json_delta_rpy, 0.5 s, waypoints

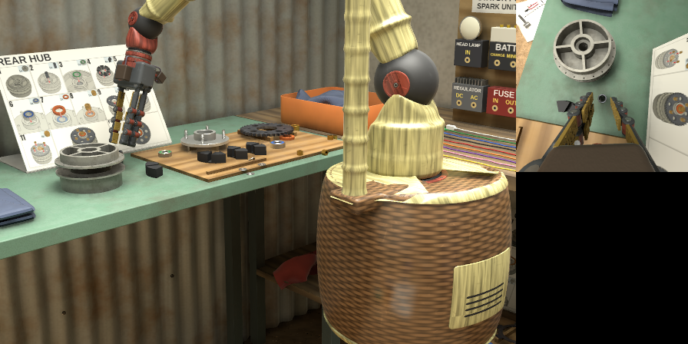R 589 379 922, -13 35 -93, 95 32 -1, 36. Base. Camera -975 1071 1306, 79 -55 -27, -57 -82 -1

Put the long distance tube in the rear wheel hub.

{"arm": {"position": {"x": -3.7, "y": 13.5, "z": -3.3}, "rotation": {"roll": -19.3, "pitch": -6.6, "yaw": 1.2}}}
